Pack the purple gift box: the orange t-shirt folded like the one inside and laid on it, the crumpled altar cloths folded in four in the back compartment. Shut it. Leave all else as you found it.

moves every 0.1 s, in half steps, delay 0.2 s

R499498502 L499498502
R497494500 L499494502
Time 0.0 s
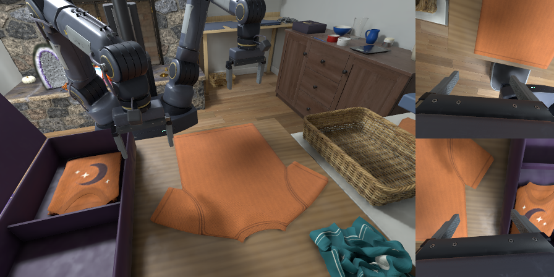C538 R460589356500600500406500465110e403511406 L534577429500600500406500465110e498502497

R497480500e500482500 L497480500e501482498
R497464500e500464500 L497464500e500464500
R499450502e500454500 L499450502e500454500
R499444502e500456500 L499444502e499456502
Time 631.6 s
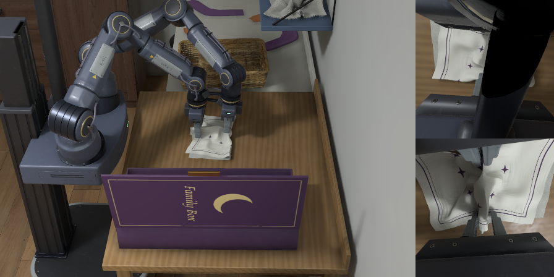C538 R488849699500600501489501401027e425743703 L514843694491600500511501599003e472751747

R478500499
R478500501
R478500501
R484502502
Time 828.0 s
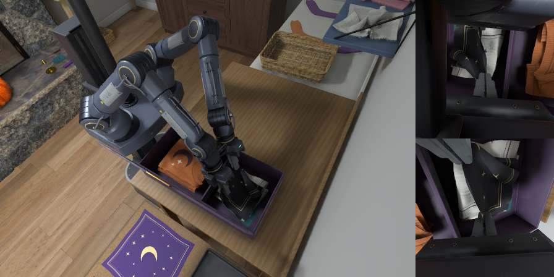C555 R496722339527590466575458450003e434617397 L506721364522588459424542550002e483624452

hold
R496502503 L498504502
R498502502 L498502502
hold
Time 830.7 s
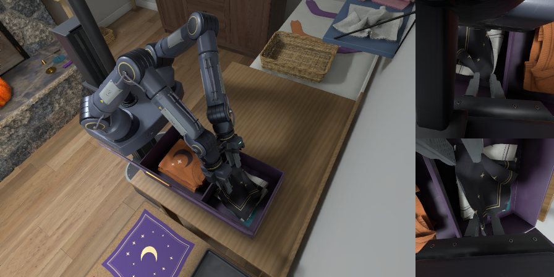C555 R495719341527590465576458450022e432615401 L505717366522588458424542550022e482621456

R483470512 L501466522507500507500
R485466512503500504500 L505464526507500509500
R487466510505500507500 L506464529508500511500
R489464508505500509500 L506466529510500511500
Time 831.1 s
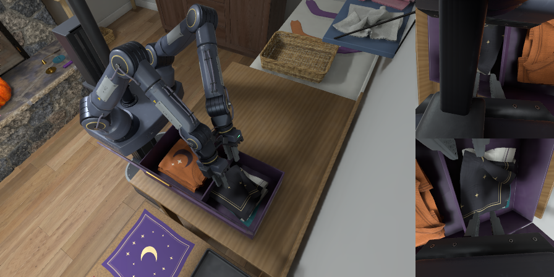C555 R491713343527590465576458450022e428610403 L505710370519590461423538551022e484618462

R487462506506500511500 L508464527510500511500
R491460505506500511500 L509464525507498507500
R495462505506500511500e499498504 L511464523507498505500
R498464502503500508500 L515464518504500503500
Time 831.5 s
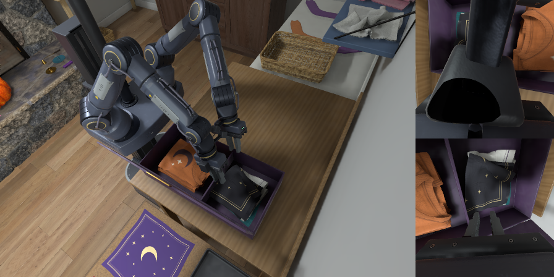C555 R489705345520593469578466448022e425608403 L506703376512594467420529553022e485617467

R502466500503500506500 L516466516504500503500
R505468495503500506500 L518468514504500503500
R507470493 L519468509504500503500
R509472493503500504500 L519470508504500501500
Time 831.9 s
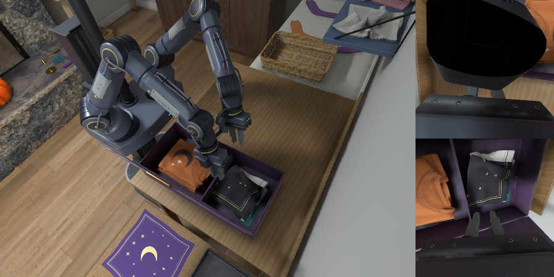C555 R490698345515595471580471448022e424607403 L510696380510595470419525553022e485616470

R511474492503500504500 L517474506504498501500
R511478492503500504500 L517476504
R509482493502500502500 L515480504502500502500
hold
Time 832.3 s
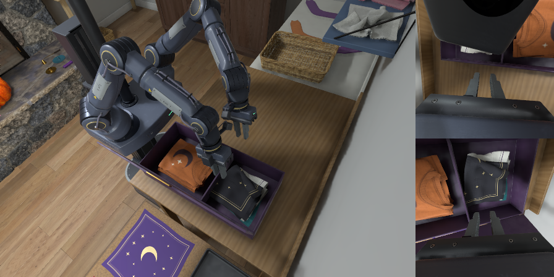C555 R492693343512596473581475447022e425608401 L514690381508596473418522553022e486616470

hold
L498498500
L498498500
R500498500
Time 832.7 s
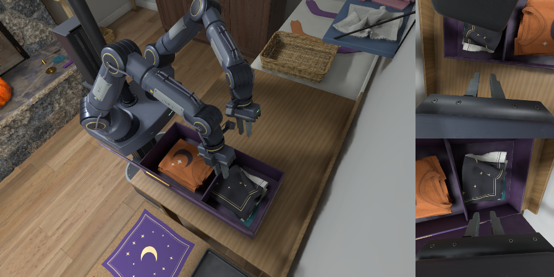C555 R493691343512596474581476447022e425608401 L516688382507596474418521554022e486617470

hold
R500500500
R502504498500502500500 L500498502
R506506497 L503496504
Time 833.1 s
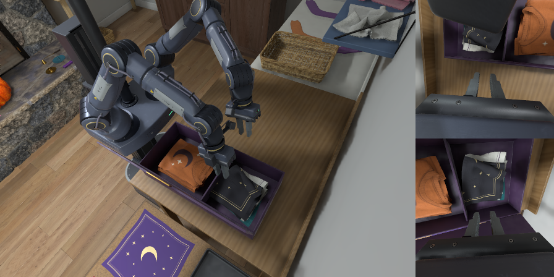C555 R493691342512596474581476447022e426608400 L516689382507596474418521554022e486617470

R508506497502502498497 L503496504498500500500
R508506497 L503498504
R505506495 L501498504
R505506495500502498500 L503496504498498502500
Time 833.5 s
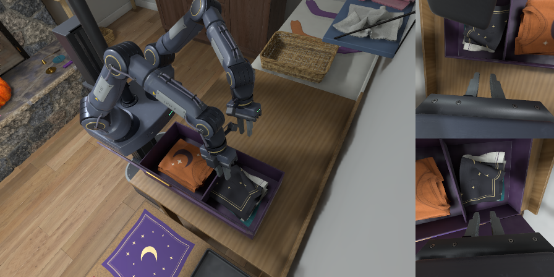C555 R495692342512596475580475445022e427610399 L517688382507596473418521553022e486617471

R505504495 L503496504
R508506497 L503498506498500500500
R508506497502500498500 L501498504
R505506495502502498500 L501496504498500500500
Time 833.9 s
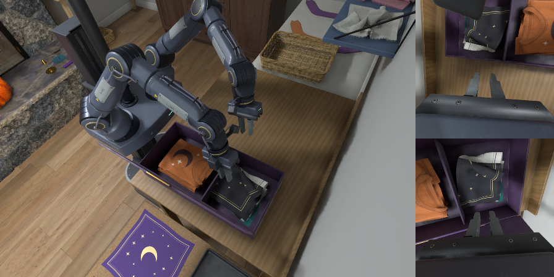C555 R497694340513596475579475445019e429611398 L518688383507596472418521553022e487617472

R503506496502502498497 L500496502
R506508497 L501498504
R508506497 L503498504498500500500
R506506497500502498500 L503496504
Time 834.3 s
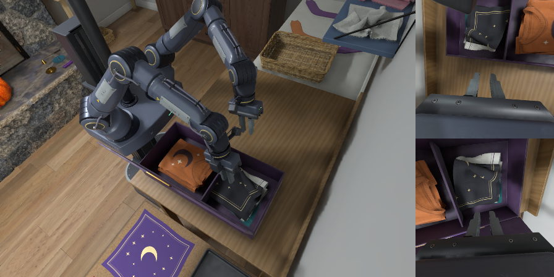C555 R498696339514596475579475444016e430613397 L518688383506596471418521553022e487617472

R506506497 L503496504498500502500
R505508495502502498500 L501498504
R505508495 L501498504
R503506496 L501498504498500500500
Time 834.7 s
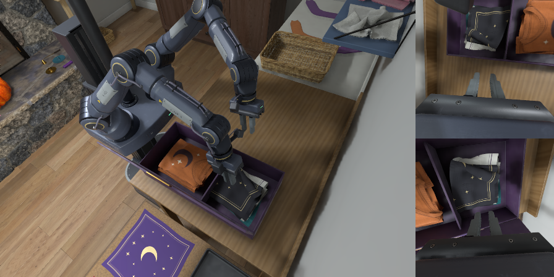C555 R500697339514596476578474443016e431615396 L519687384505595470417521552022e487617473

R506504497500502498500 L503496504
R506506497 L503498504498500500500
R506508497502502498496 L503498504
R504508497 L501498504498500500500
